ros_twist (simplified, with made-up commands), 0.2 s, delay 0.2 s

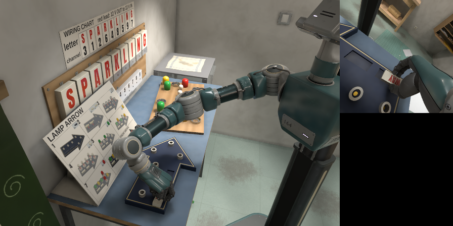R 579 -77 43, 1 0 -100, -76 65 0, 22, tips 15 28 124, 24 66 125, 6 66 126, -10 40 59, -21 41 54. Base. Camera 809 443 758, -37 -75 -55, -90 43 3

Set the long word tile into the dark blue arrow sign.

twist: {linear: {x: -0.036, y: -0.042, z: 0.026}, angular: {x: 0.00, y: 0.00, z: -0.02}}
gripper: {position: 0.008}
thumb: {thumb_x: 0.000, thumb_y: 0.000, thumb_z: 0.000}
index: {index_x: 0.000, index_y: 0.000, index_z: 0.000}
middle: {middle_x: 0.000, middle_y: 0.000, middle_z: 0.000}
ring: {ring_x: 0.000, ring_y: 0.000, ring_z: 0.000}
little: {little_x: 0.000, little_y: 0.000, little_z: 0.000}
cmd_vel: {linear: {x: 0.000, y: 0.000}, angular: {z: 0.00}}
